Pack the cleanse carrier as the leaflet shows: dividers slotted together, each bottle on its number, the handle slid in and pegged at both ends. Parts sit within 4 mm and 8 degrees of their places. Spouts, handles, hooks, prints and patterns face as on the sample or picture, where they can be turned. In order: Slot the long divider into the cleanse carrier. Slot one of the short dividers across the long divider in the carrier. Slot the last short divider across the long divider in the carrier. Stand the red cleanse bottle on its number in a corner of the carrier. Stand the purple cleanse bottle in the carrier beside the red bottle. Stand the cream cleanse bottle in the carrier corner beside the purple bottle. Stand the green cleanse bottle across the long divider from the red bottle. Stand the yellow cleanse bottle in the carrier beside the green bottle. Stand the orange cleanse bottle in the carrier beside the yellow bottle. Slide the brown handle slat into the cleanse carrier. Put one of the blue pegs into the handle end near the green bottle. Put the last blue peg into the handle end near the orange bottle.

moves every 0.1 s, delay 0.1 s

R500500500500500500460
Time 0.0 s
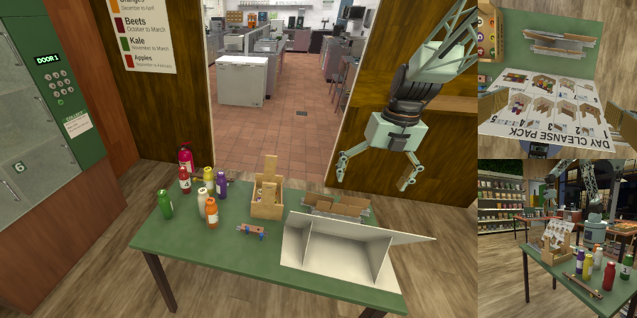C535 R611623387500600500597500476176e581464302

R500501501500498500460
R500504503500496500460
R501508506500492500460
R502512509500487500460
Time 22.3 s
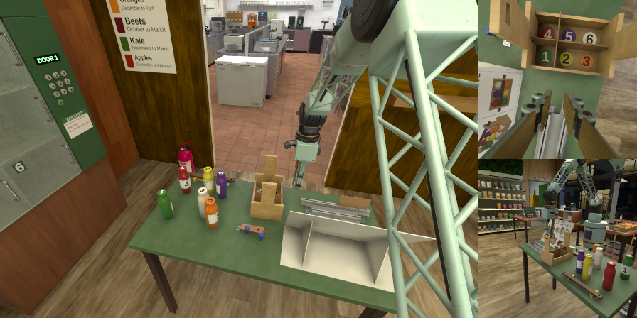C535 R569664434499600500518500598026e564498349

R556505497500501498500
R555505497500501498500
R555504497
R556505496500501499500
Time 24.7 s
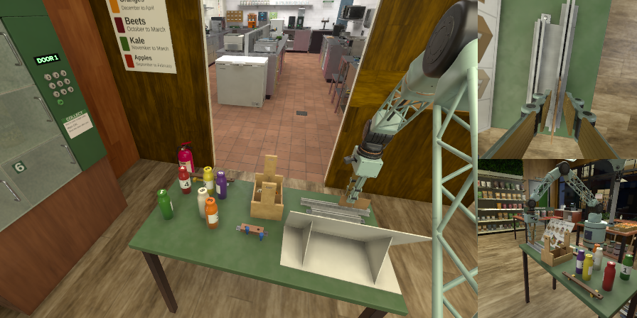C535 R631682431500600500523501597026e602514353

hold
hold
R500500500500500500474
R500501500
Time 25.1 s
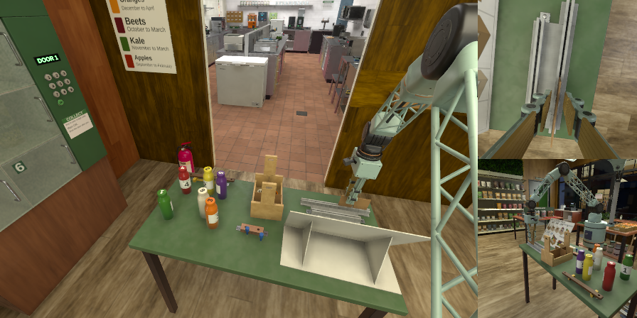C535 R631683431500600500523500597026e602514353

hold
hold
hold
hold
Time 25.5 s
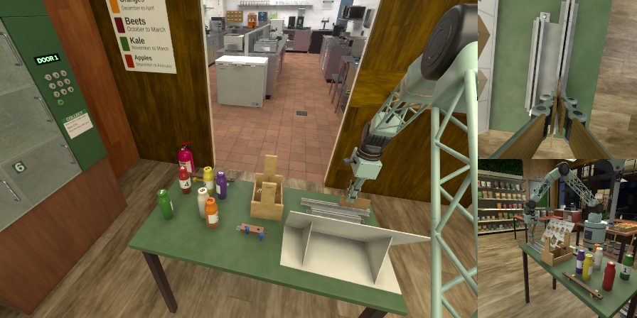C535 R631683431500600500523500597002e602514354

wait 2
R500493500
R500484500
R498473500
R494467502
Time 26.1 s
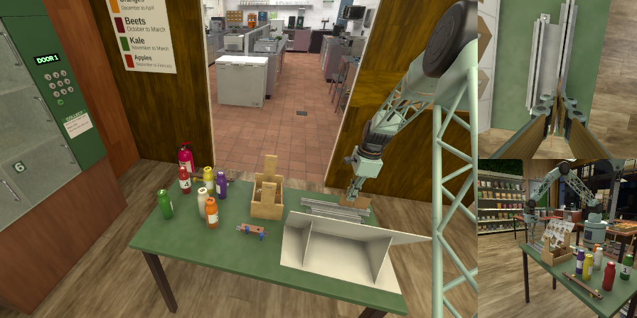C535 R631680431500600500523500597002e602512352

R480468505500499500500
R465475508
R455484510499499500500
R450488511499499500500
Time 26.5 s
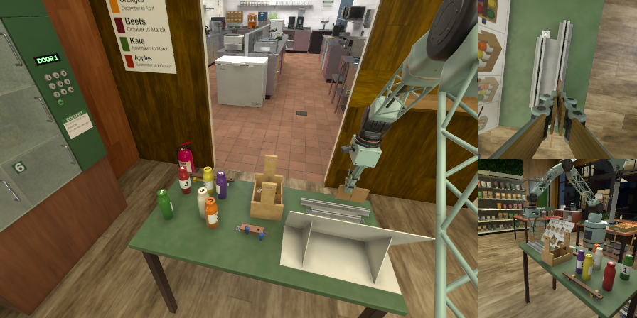C535 R623667433500600501523499597002e595504348

R448490511
R448490511500499501500
R450491511500498501500
R450492511
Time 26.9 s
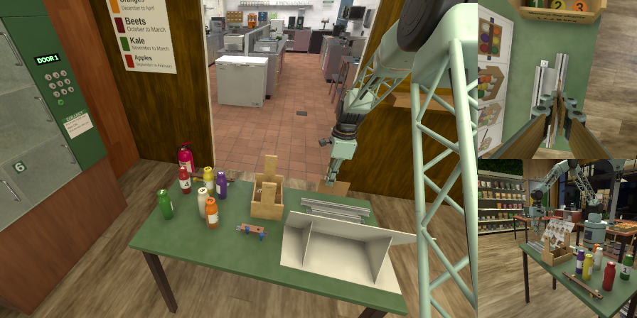C535 R601662437501600500522499598002e581501349

R450491511500499502500
R449490511500499502500
R449490512
R449490512500499501500
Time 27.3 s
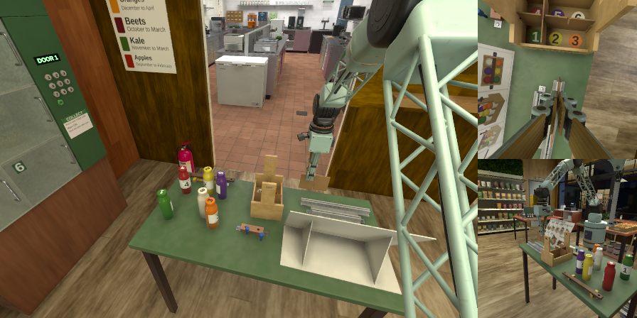C535 R579658442501600500520500598002e568500350

R449491511500498501500
R450490511
R450491511500499501500
R450491511500499501500
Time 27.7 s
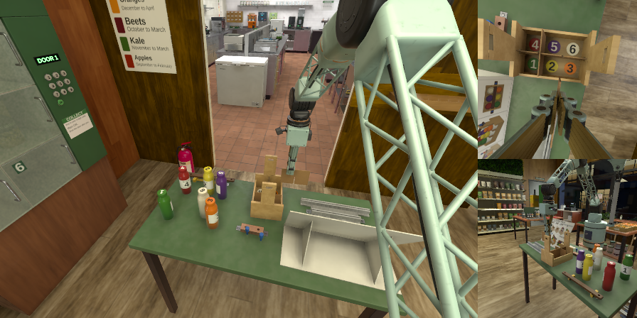C535 R557654447501600500518500598002e556500351

R453492510
R459493509501499501500
R469496507
R478500505
